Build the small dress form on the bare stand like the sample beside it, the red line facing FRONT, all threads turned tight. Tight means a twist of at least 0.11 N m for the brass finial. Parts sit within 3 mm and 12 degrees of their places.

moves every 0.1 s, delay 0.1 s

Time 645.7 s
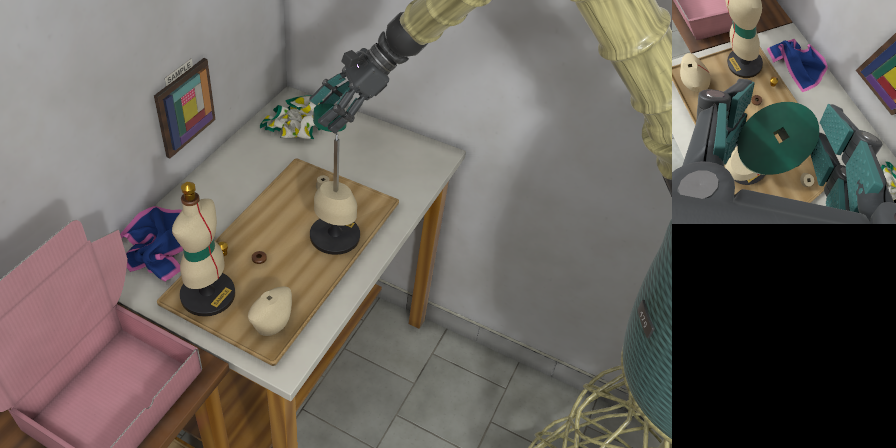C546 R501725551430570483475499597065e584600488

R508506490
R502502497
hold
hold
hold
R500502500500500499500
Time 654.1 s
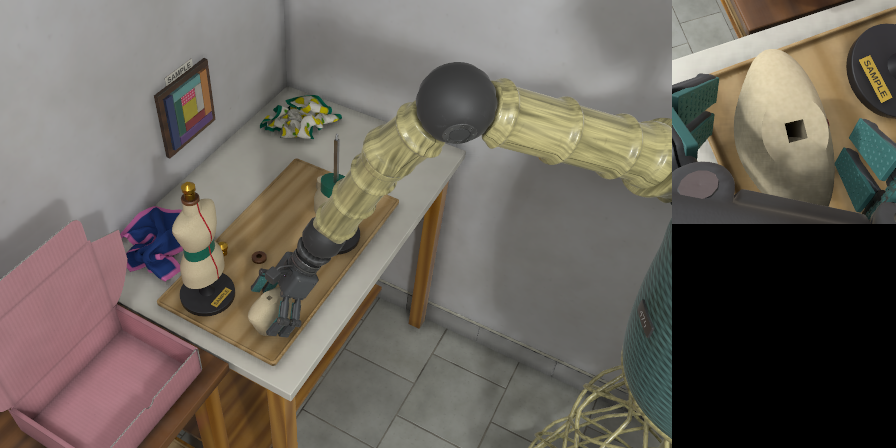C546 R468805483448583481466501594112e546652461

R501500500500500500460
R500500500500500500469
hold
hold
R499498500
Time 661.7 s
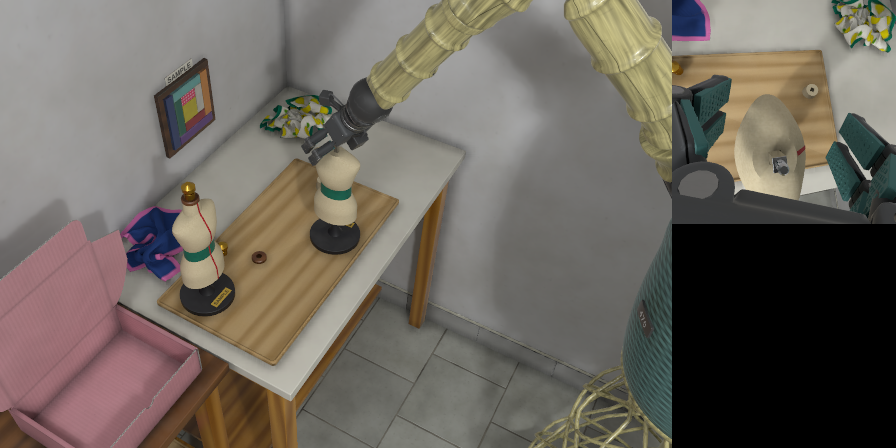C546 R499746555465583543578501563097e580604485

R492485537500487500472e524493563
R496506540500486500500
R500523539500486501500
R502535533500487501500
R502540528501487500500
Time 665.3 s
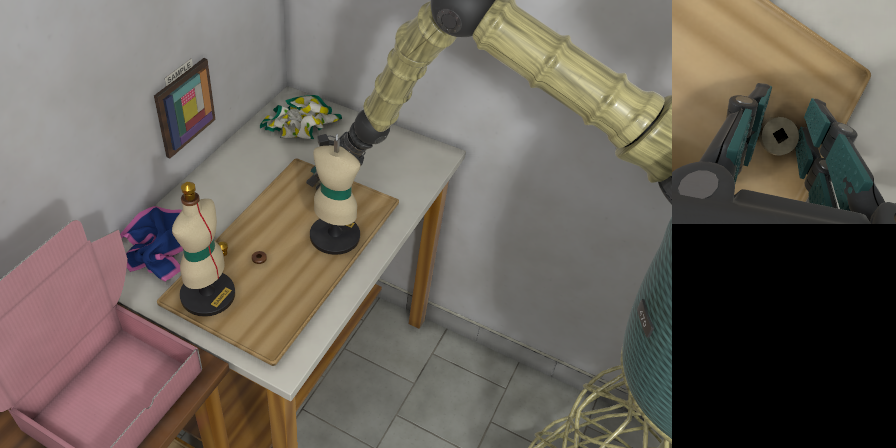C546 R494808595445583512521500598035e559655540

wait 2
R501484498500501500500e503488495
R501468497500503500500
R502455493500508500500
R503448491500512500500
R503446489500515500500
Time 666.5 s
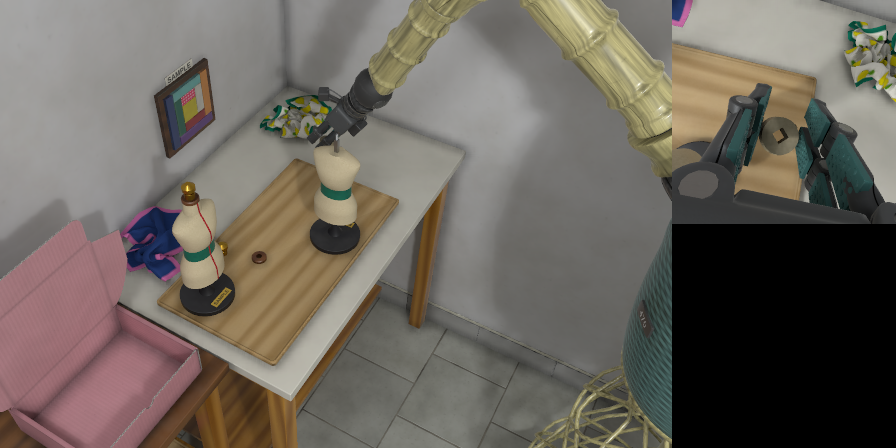C546 R497765586454583533559501580035e571621519

R504453483501520499500
R504453482500520499500
R504454480500520499500
R505456478500519500500
R505458474500519500500e519480472
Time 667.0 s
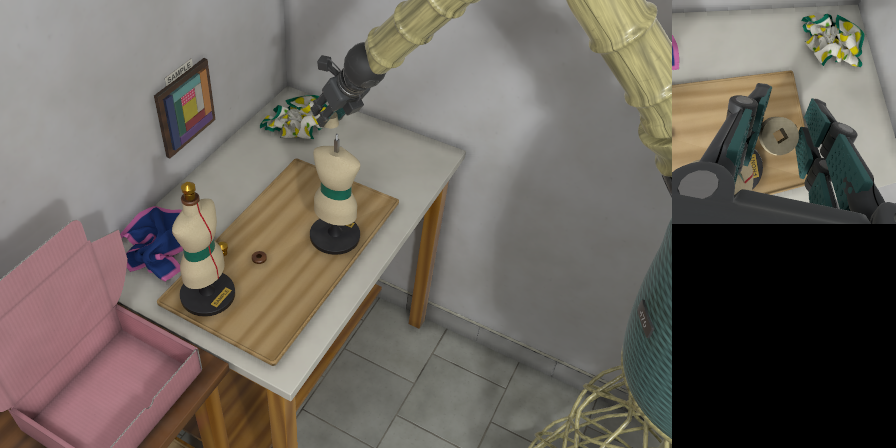C546 R499740576469583547585501553035e581605501

R505462469500519499500e518483473
R505472461500517499500e514487471
R506486456500514500500e509491472
R505498461500508500500e503496475
R504506472
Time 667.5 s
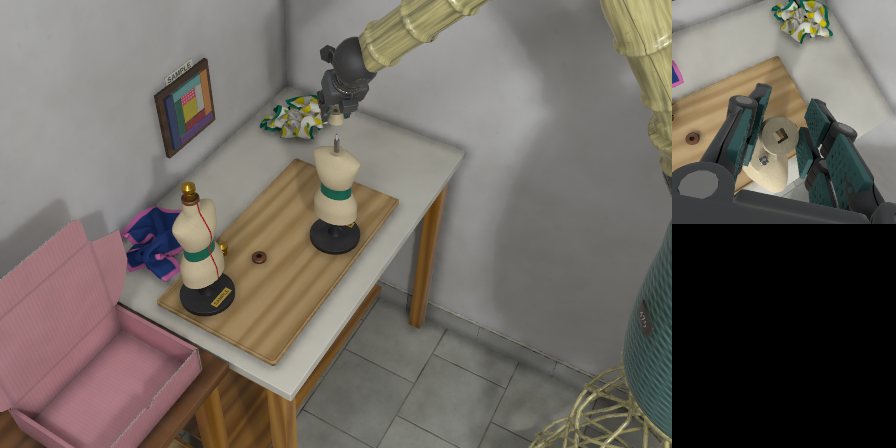C546 R503725555485583554597501526035e589596481

R502507486
hold
R500500499
hold
hold
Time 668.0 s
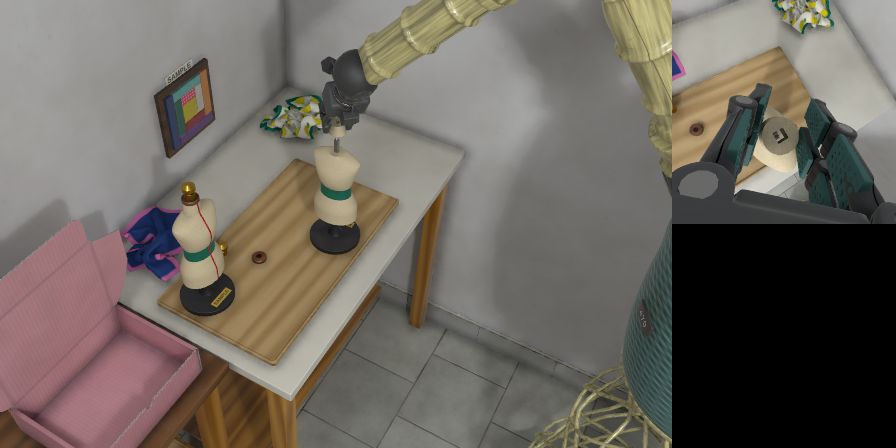C546 R503727552485583554597501525035e589596479

hold
hold
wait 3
R500501499
R500503499
R500504499500501500500
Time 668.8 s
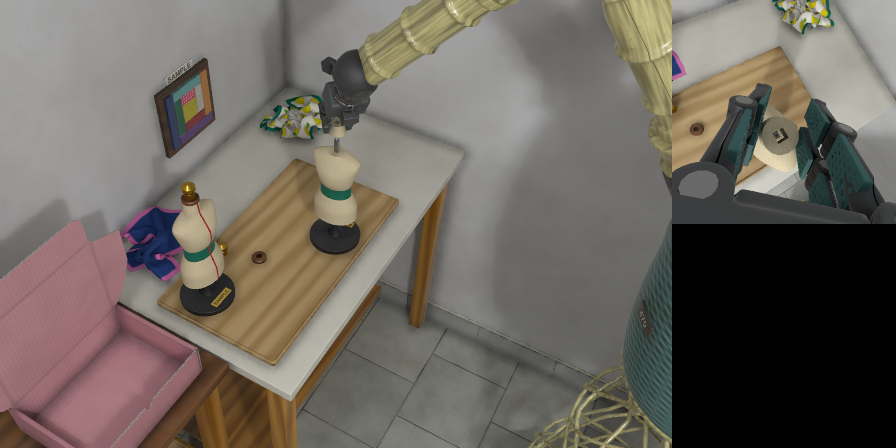C546 R503727551485583554597501525035e589596479

R501505500
R501505500
R500505499
R500505499
R500506500
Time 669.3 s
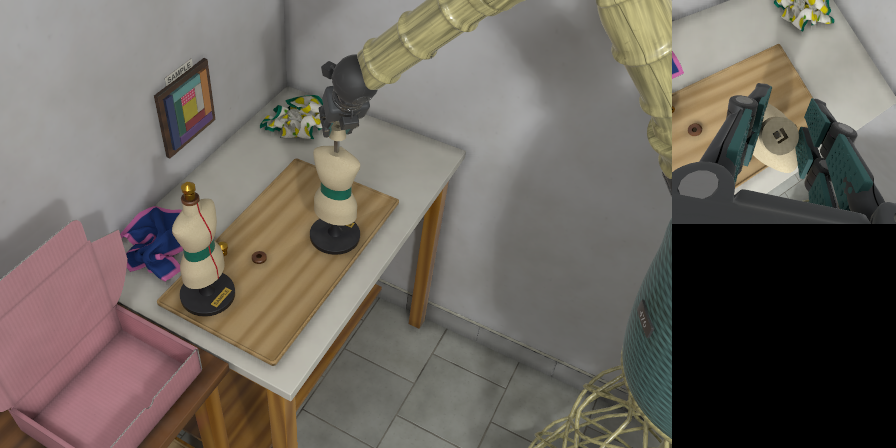C546 R503730551485583554597501524035e587598478

R500505500
R500505499
R500505499
R500505499
R500506500
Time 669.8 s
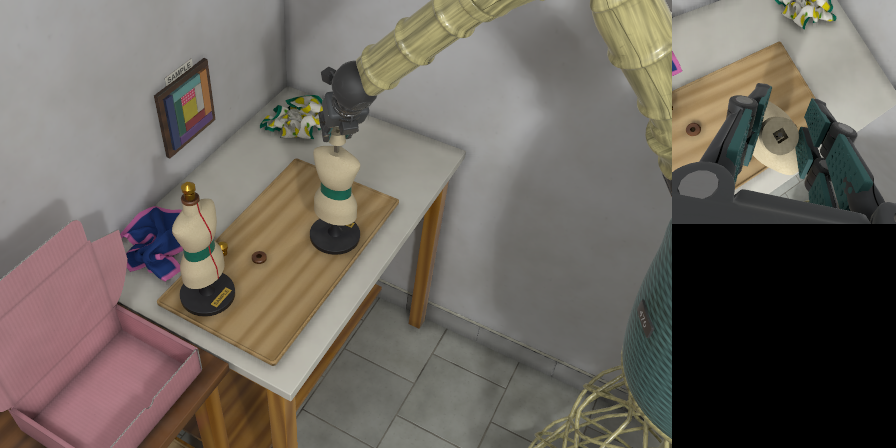C546 R503733551485583554597501525035e584600478

R500506500
R500505499
R501505499
R501505499
R500505500
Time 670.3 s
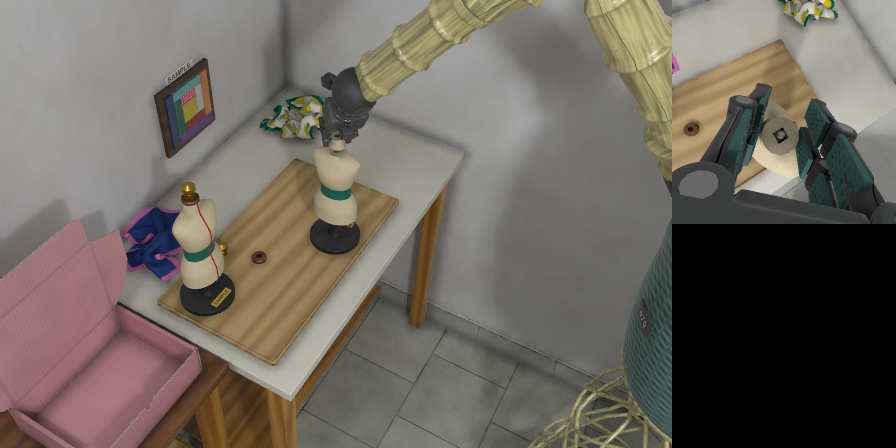C546 R503737551485583554597501525035e582602477

R500505500
R500505500
R500505499
R500506499
R500504500500500500522
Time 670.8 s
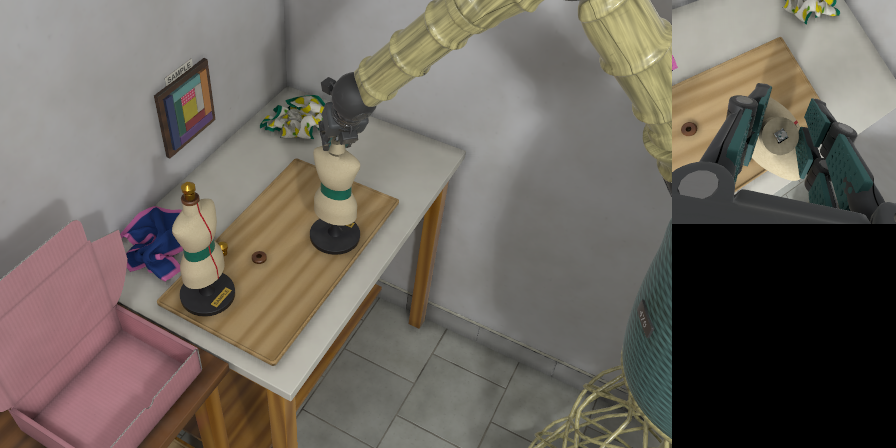C546 R503739551485583554597501525035e581603476

R500502500
hold
hold
hold
hold
R502492492500496500500
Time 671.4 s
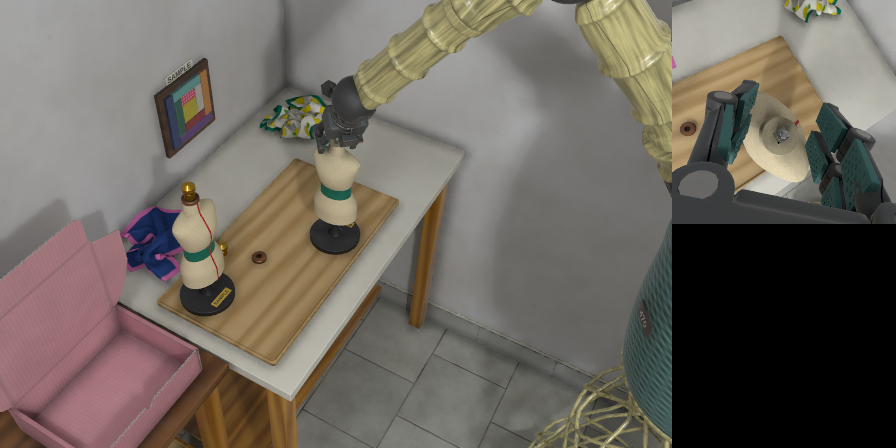C546 R503741551486583554597501525058e580604476

R503484484500492500500
R501478476500488500500
R497478471500484500500
R487488471500482500500e515489497
R478501475500482500500e501499501
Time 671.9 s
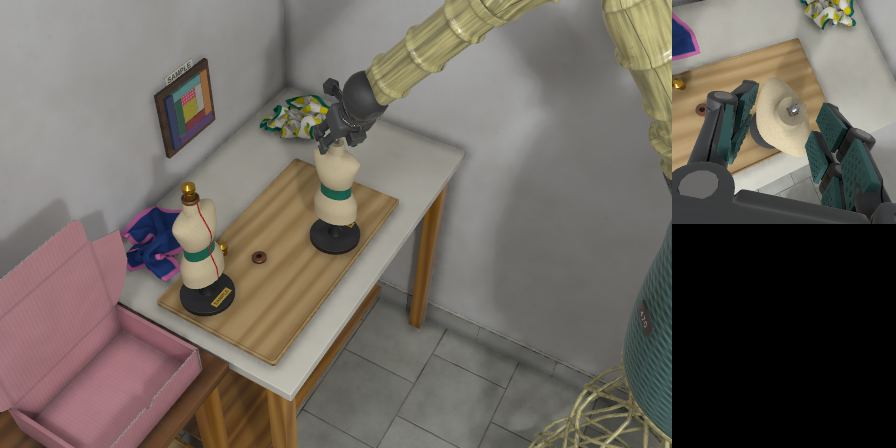C546 R503732540474583550589501545058e590596473

R470514480500482500500e489508505
R468524485499482500500e479515507
R468532490499481500500e472522506
R469538494500481500500e468527504
R471543496500482500500
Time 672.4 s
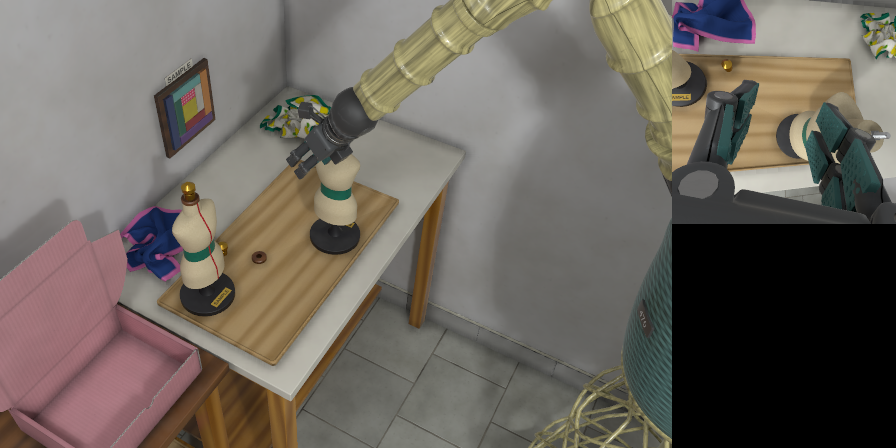C546 R486743531459583538569500573058e578605476

R472545497500482501500
R473547499500483501500
R475547499500483501500
R476547499500484501500
R476549499500485501500
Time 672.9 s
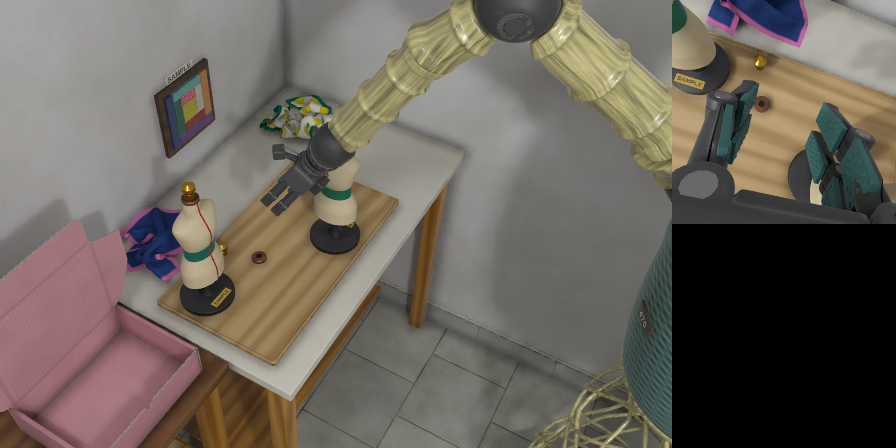C546 R473765530450583525545500589058e563621477

R477549500500486501500
R478549501500487500500
R481549501500489500500
R484547501500491501500
R490538501500495501500
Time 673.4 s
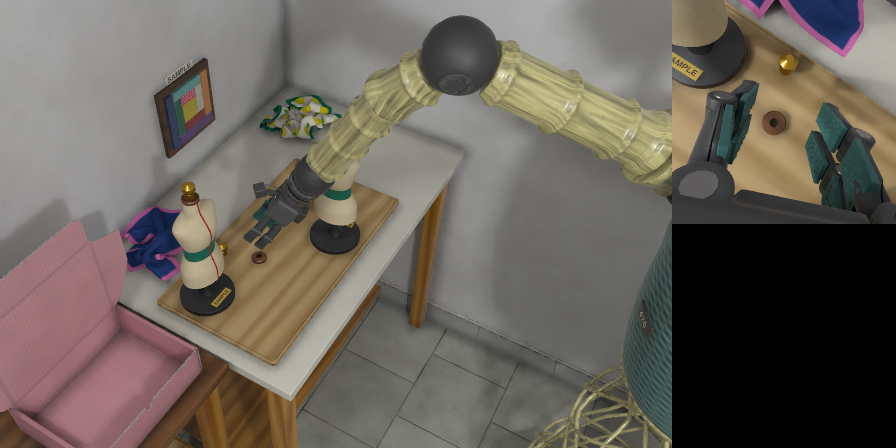C546 R460795530445583510519500598058e545651480

R494526501500498501500
R498513500
R500504500
R500500500
hold
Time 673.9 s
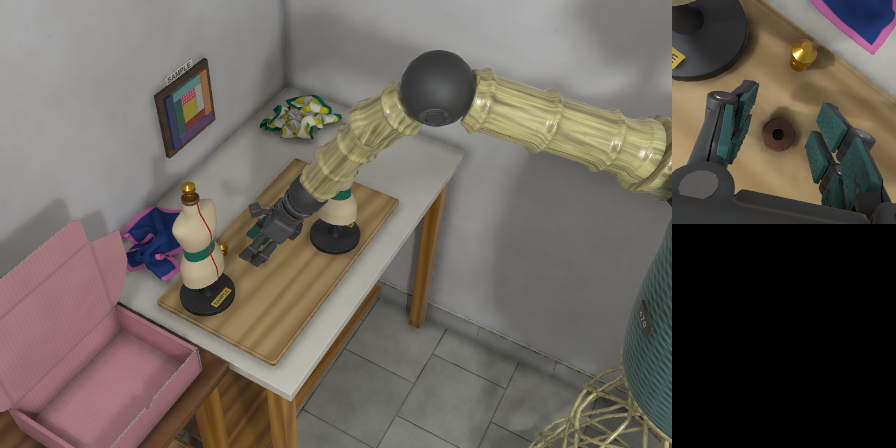C546 R457805530444583508515501599058e542658480

R500500500
R499504501
R499507501
R499508500
R499505500
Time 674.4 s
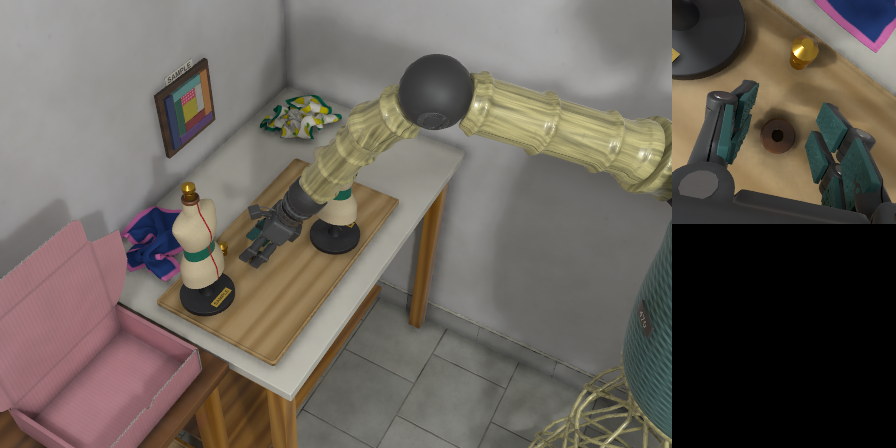C546 R457807530444583508515501599058e541660480

R499502500
hold
hold
R500500500500500500460
R500500500500499500460
R500499500500500500460
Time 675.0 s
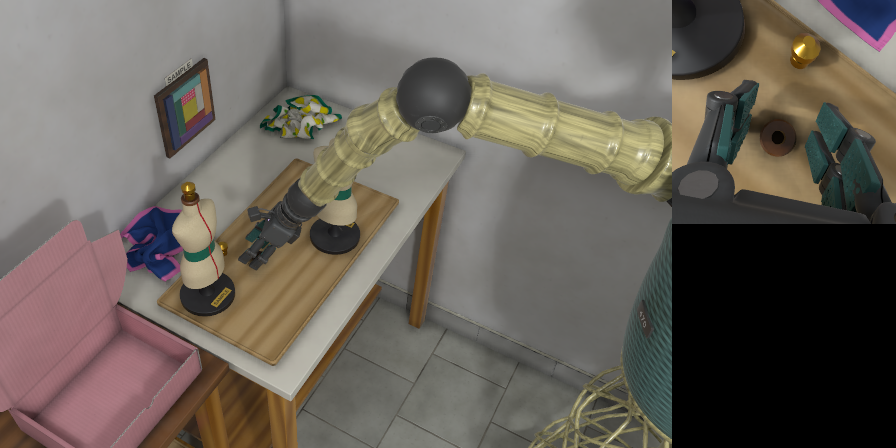C546 R456808530444583508515501599057e541662480

hold
R501500499
hold
hold
hold
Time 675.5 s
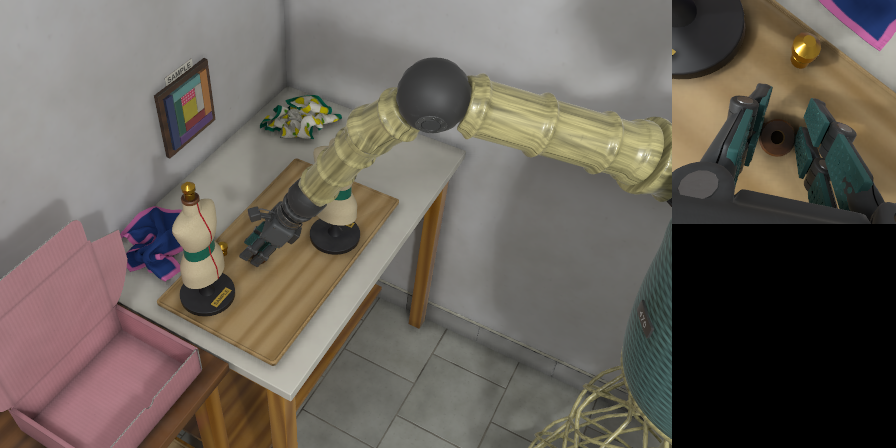C546 R457808530444583508515501599034e541662480

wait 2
R501486500
R503470501
R506457502e515461509
R510452503e519456512
R513450504e524452515
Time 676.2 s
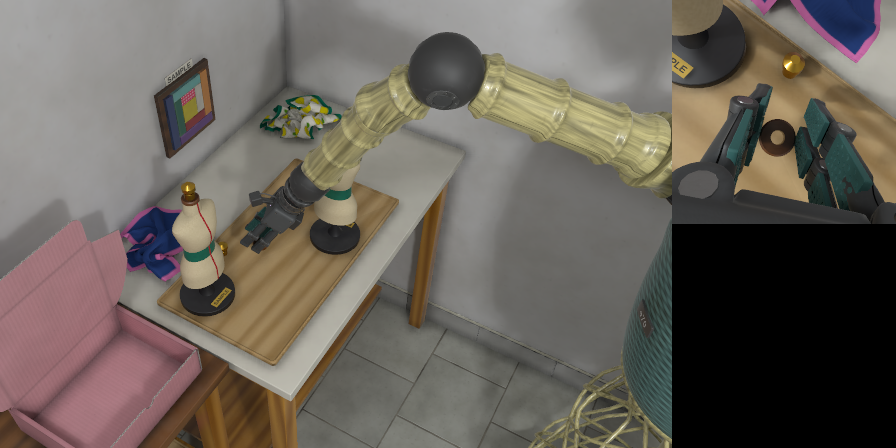C546 R459791531444582509516500599034e547646482

R514450505e527452518
R516449506e531452521
R517448507e534452525
R518450507e537455527
R518450507500500499500e538457524
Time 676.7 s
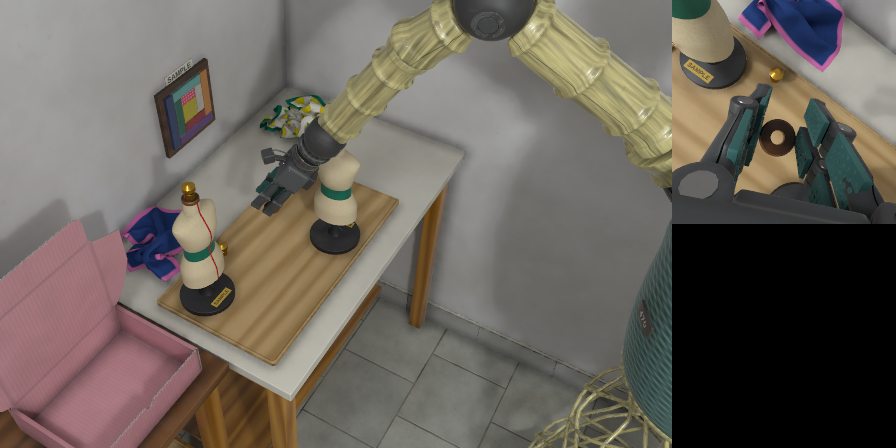C546 R467766535444582509516500599034e560626489

R519451507e535462508
R520450508e530467487
R523452508e526472474
R525453509e526474471
R528456513e527476477
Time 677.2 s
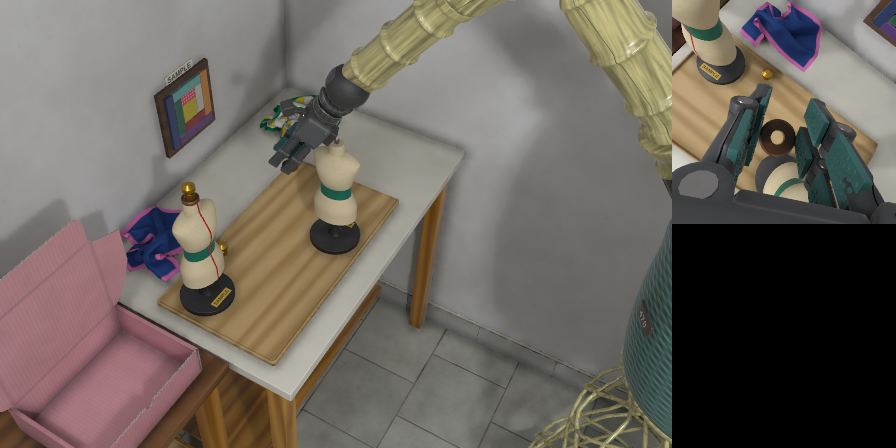C546 R480737539444583508516500599034e581603487

R532462516e528477486
R537474518e529478501
R540486518e528481513
R533498514500499500500e523487520
R524506511e515493520
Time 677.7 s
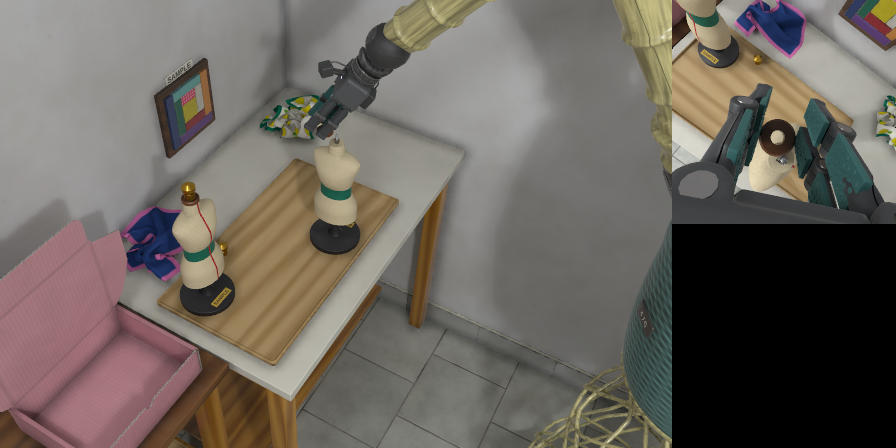C546 R497725547444583508515500599034e594593488

R512506506e506498512
R503502501e501499503
Re499501497
hold
hold
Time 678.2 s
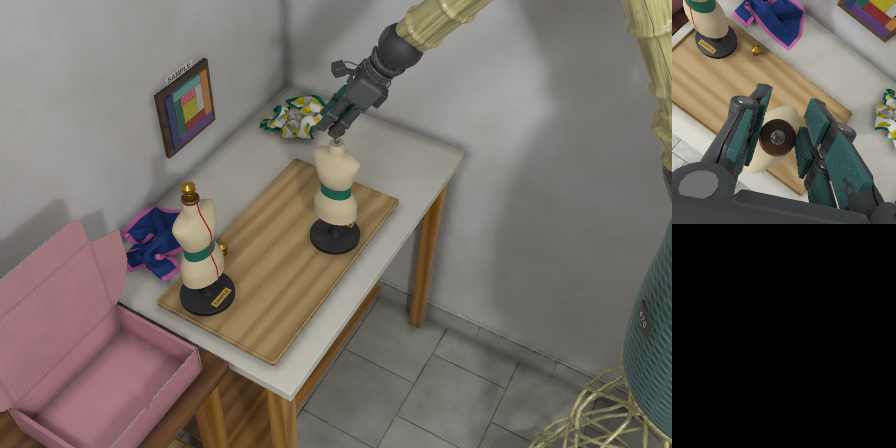C546 R502727549444583508515500599034e598592493

hold
hold
R500501499
R501503500
R501505501
